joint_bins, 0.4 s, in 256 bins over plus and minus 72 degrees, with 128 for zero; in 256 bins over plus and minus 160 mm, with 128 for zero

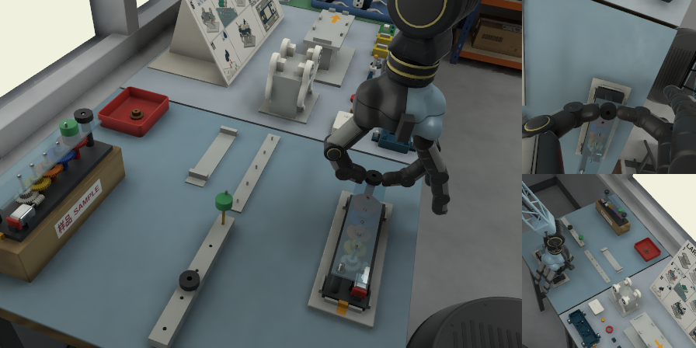R joints -31 30 -27 132 33 25 147, 529 59 65, 0 0 -100, -99 -16 0, 22, tips 0 -25 158, 30 95 176, 0 21 160, -30 95 176. Torso joints 472. Camera 595 589 502, 15 -74 -66, -96 -26 8

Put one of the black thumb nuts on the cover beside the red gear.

144 125 147 128 106 124 70 61 128 122 128 128 145 118 128 135 128 128 143 120 128
